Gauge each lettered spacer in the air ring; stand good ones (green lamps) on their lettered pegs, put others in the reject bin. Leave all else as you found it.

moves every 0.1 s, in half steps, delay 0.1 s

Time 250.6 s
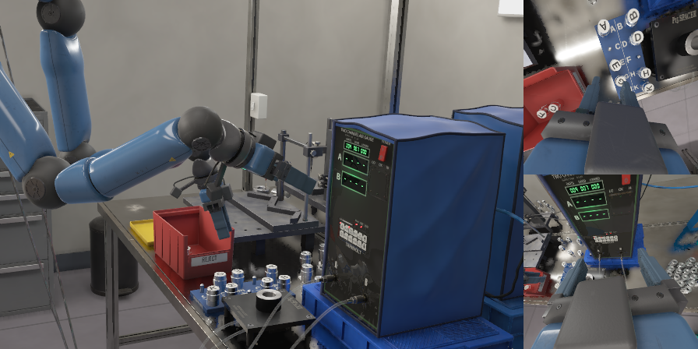C514 R518579555573549548555500417094e405582548 L481638657531595499499499400039e385599668

L471474604502474500500
L469484605500472500500
L465494605500472502500
L463498608502472502500
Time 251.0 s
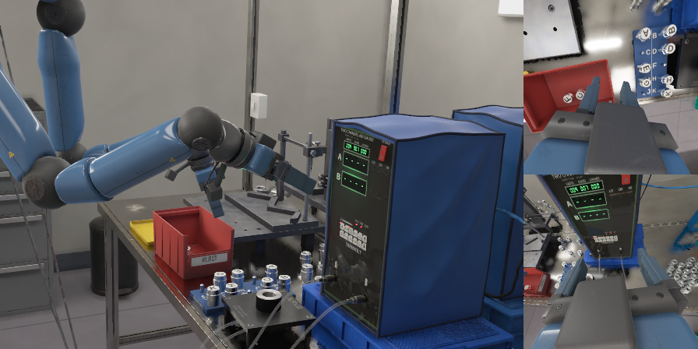C514 R518579555573549548555500417094e405582548 L475633680531595505519499402039e380600669

L463502606502472502500
L461502604502474500500
L459500605502474500500
L459498605502472500500
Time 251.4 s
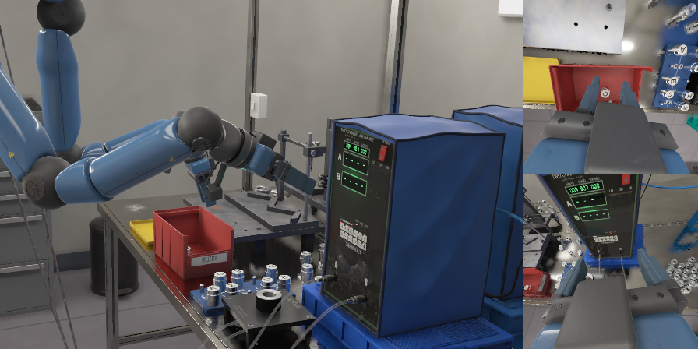C514 R518579555573549548555500417094e405582548 L466633703530595511538499407039e378600668

L459498605502472500500
L457502605500474502500
L457508605500474502500
L456518601502472500500
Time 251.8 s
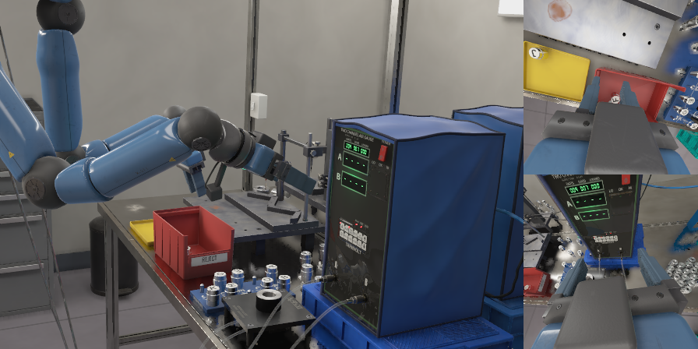C514 R518579555573549548555500417094e405582548 L457633726526595517555499417039e381600670

L454528600502472500500
L453538596502472502500
L456546591502472502500
L457556587500474502500
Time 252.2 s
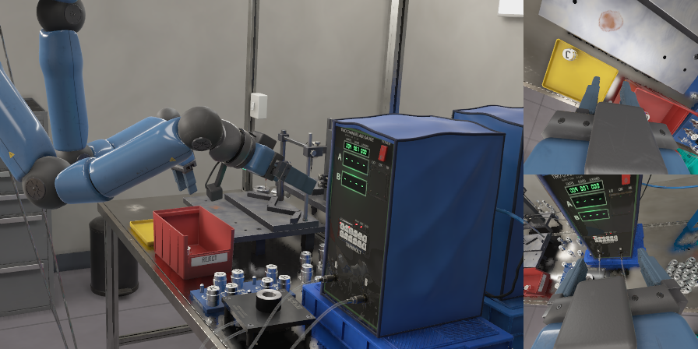C514 R518579555573549548555500417094e405582548 L447640747522595522571500430039e383599675

L460560584500474502500
L465558575500476500500
L471552565500480500500
L480542549502484502500
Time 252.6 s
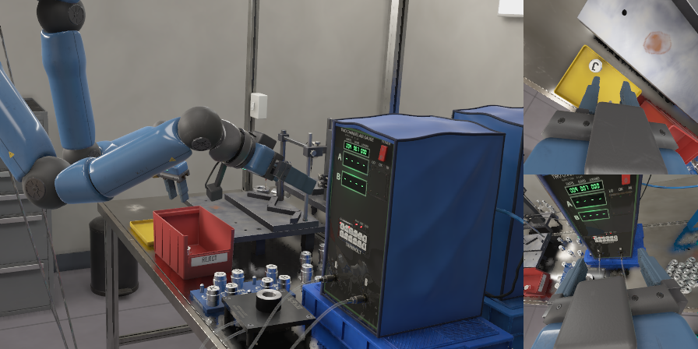C514 R518579555573549548555500417094e405582548 L439653764518595525583499444039e387598683

L485530536502488502500
L492516520
L498506509500496500500
hold
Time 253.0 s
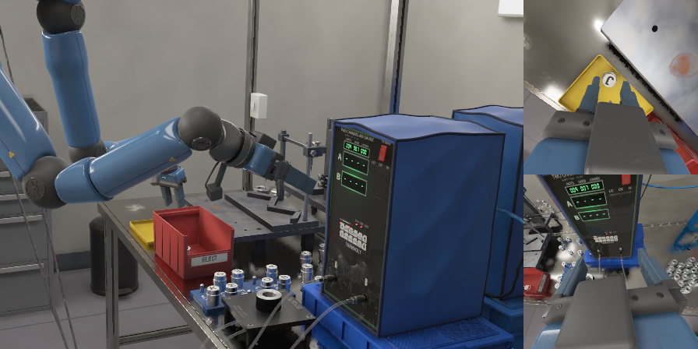C514 R518579555573549548555500417094e405582548 L437659771515595526587500450039e388597686

hold
hold
L498514500
L498528502
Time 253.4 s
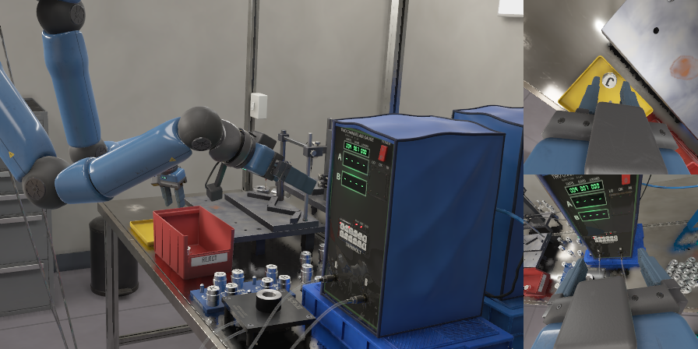C514 R518579555573549548555500417094e405582548 L437660771515595527587500451039e388597686

L500532502
L500530500
L500524500
L500514500
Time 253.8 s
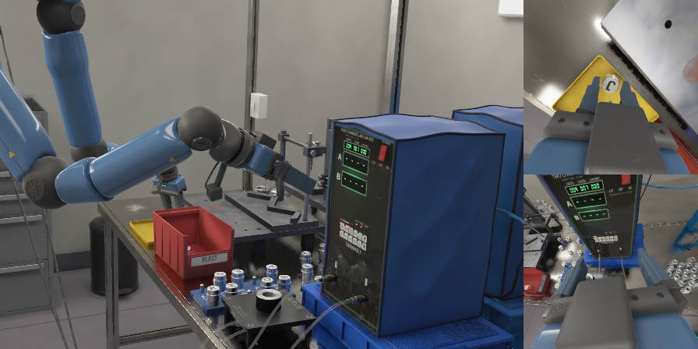C514 R518579555573549548555500417094e405582548 L437667771515595527587500451039e389597687

L500506500
hold
hold
L500500500500500500461
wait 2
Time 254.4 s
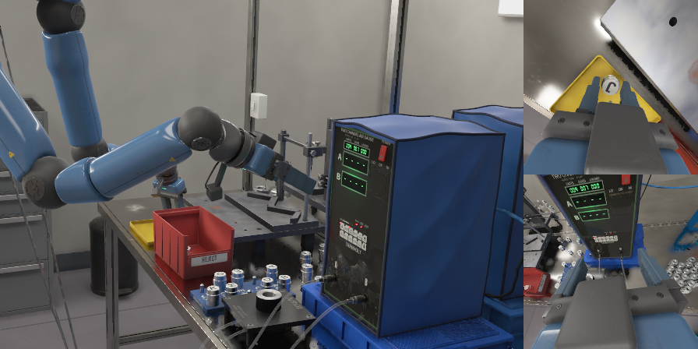C514 R518579555573549548555500417094e405582548 L437668771515595527587500451039e389597687

hold
hold
hold
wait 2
L498484500
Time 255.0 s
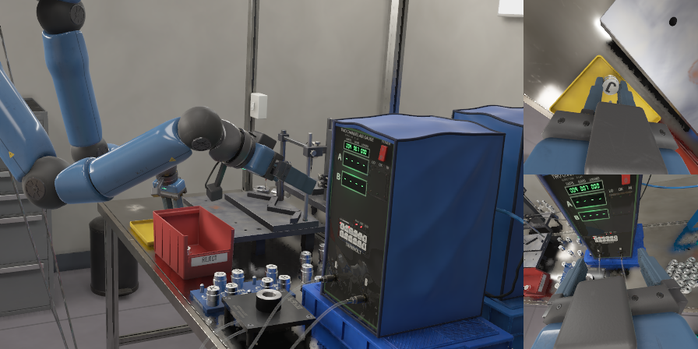C514 R518579555573549548555500417094e405582548 L437668771515595526587500451029e389597687

L498466500
L500446500
L503430495500502500500
L513424477502508500500
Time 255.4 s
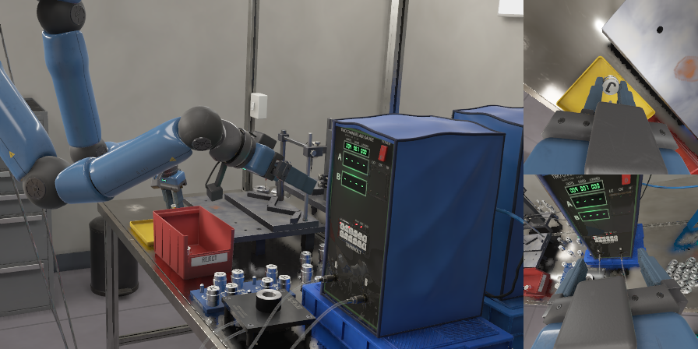C514 R518579555573549548555500417094e405582548 L437657771515595526587500450029e388597686

L527426455502512500500
L540432438500516500500
L546436427500520498500
L549440422500524498500
